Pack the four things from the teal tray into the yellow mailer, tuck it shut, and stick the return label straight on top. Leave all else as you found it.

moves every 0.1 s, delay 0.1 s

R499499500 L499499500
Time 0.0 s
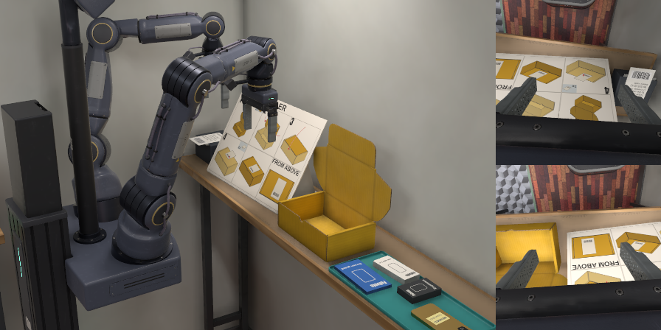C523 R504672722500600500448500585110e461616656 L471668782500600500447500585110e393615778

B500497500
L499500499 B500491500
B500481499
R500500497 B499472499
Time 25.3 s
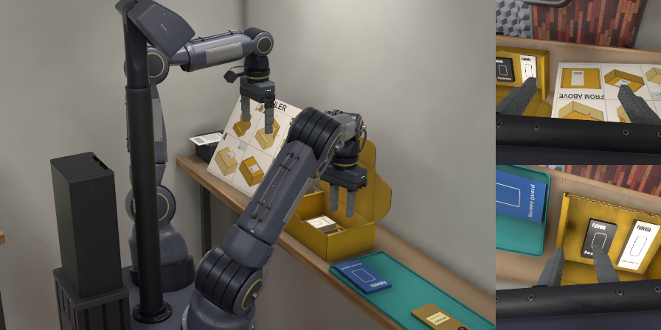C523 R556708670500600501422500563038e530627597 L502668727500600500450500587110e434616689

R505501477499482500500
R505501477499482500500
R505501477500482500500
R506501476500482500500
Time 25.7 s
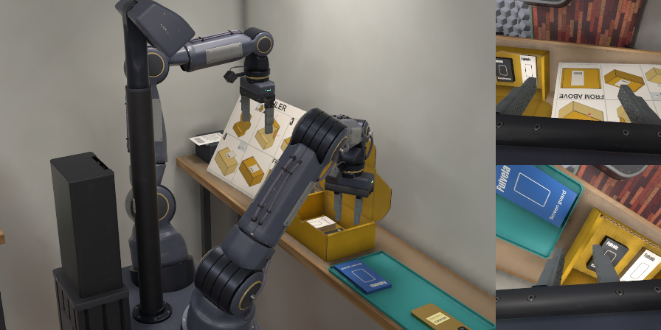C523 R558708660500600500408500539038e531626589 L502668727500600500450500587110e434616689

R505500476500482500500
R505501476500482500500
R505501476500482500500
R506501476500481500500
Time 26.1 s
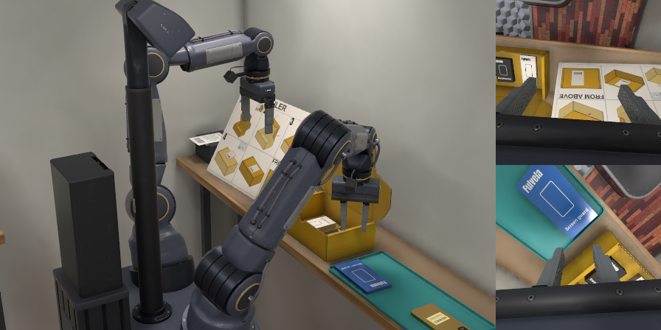C523 R561709650500600500401500513038e532624581 L502668727500600500450500587110e434616689

R506501477500482500500
R505502477500482500500
R504503479500482500500
R503507483500482500500
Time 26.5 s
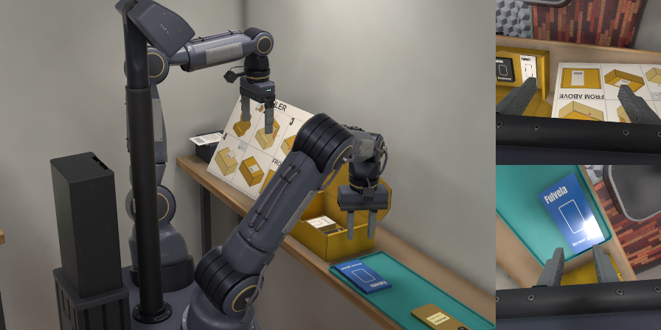C523 R563710641500600501401500485038e531624574 L502668727500600500450500587110e434616689

R502512489500482499500
R501517494500482500500
R500516498500486500500
R500512499500490500500
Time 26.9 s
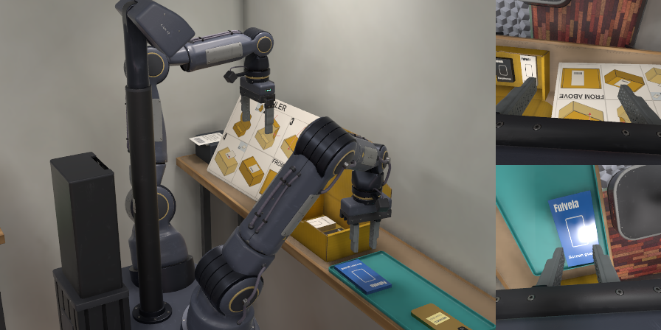C523 R564716637499600500408500460038e534625572 L502668727500600500450500587110e434616689

R499505499500495500500
hold
hold
hold
R499509500e506505501
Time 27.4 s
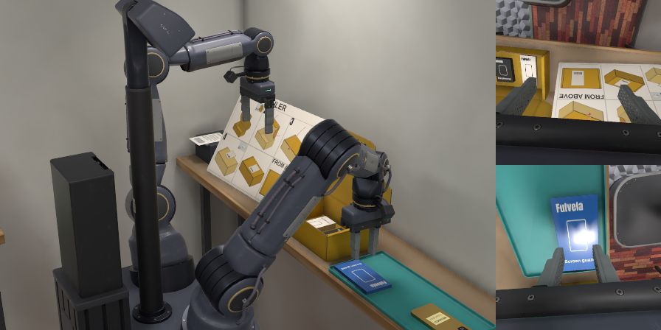C523 R564718637500600500411500454038e534626573 L502668727500600500450500587110e434616689

R499519500
R499523500500500499500
R499521500
R498516500
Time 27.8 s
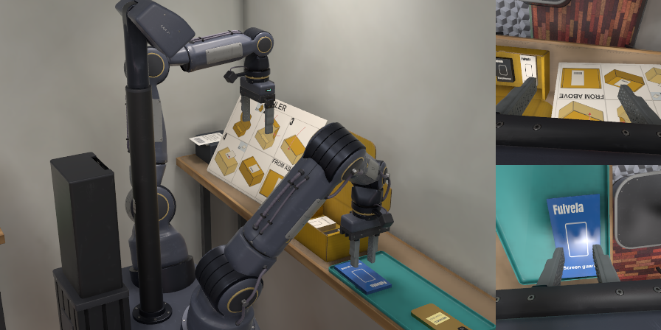C523 R564726637500600500411500454038e538628575 L502668727500600500450500587110e434616689

R499511500
R500509499
R500508499
R502505500
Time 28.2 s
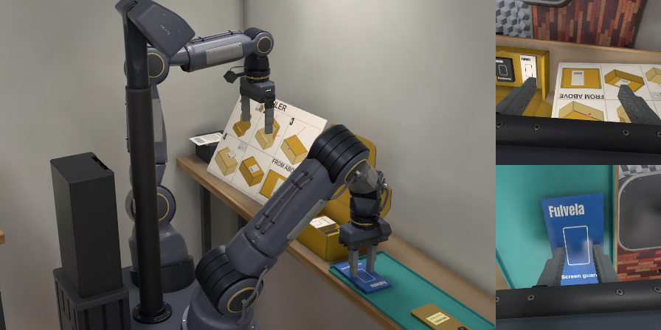C523 R564731637500600500411500454038e539630576 L502668727500600500450500587110e434616689

R504503502
R506503503
R506502503500500500540
R504498501500500500540
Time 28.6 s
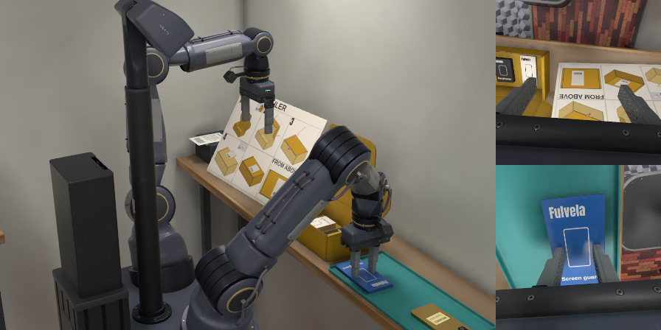C523 R566731638500600500411500454037e541631577 L502668727500600500450500587110e434616689

R502492500500500499540
R499485499500500499540
R497481499500500500540
R498482499500500500535
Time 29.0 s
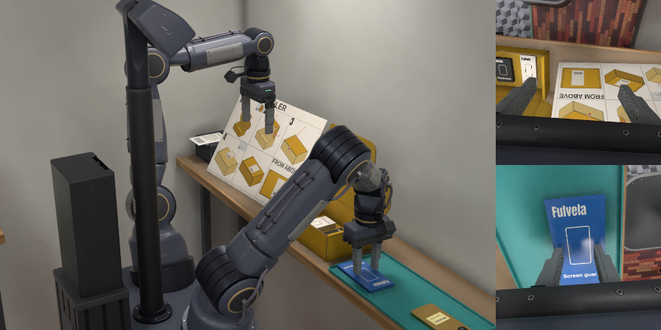C523 R566727638501600500411500454055e539629576 L502668727500600500450500587110e434616689

R498485499
R499491499
hold
hold
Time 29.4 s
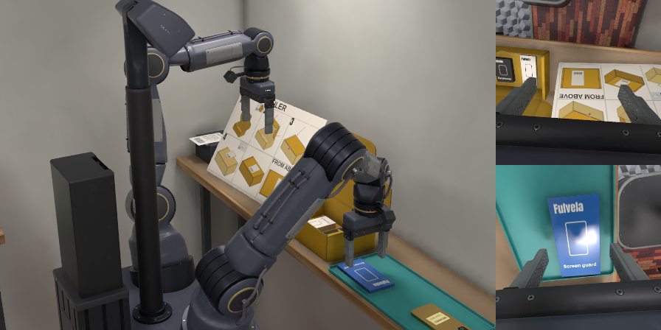C523 R566722638500600500411500454083e537628575 L502668727500600500450500587110e434616689

hold
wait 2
R498506500
R498512500
R499515499
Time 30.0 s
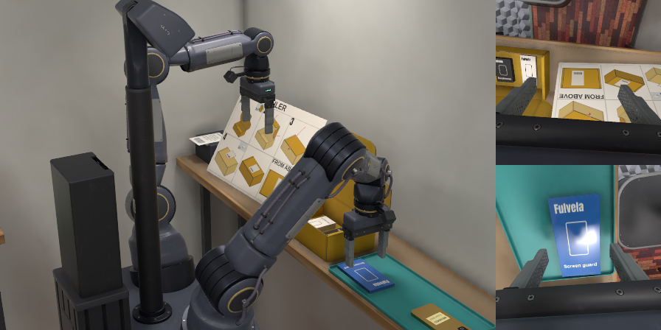C523 R566724638500600500411500454083e538628576 L502668727500600500450500587110e434616689

R499515499501499501500
R499514499
R499512499
R499508499
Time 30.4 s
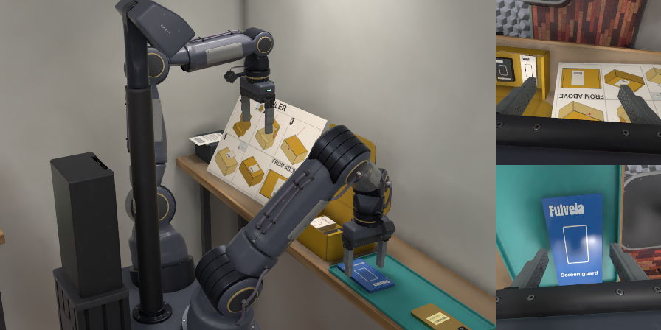C523 R566731638499600500411500454083e540630577 L502668727500600500450500587110e434616689

R499504499500500499480
R500502499
hold
hold
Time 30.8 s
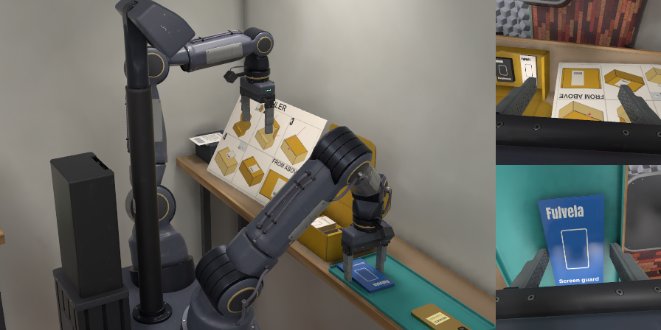C523 R566733638500600500411500454083e541631577 L502668727500600500450500587110e434616689

hold
hold
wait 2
R499500500500500500492
hold
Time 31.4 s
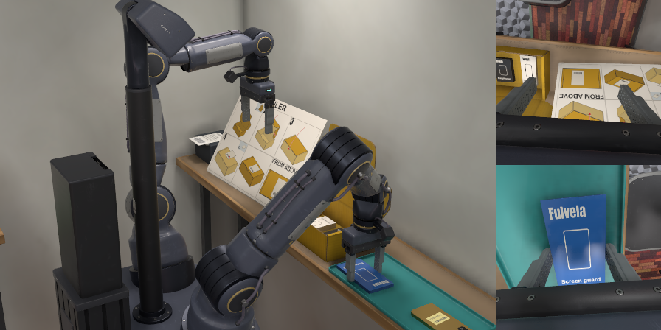C523 R566733638500600500411500454070e541631577 L502668727500600500450500587110e434616689

hold
R499490499
R499479499
R499465499
R499456501
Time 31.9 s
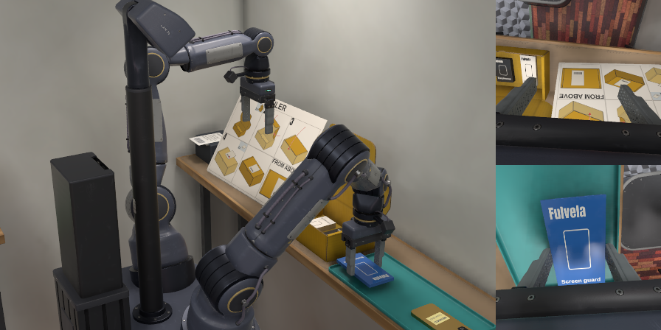C523 R566725638500600500411500454070e538628575 L502668727500600500450500587110e434616689

R496453510
R491458521
R486474534
R482490544
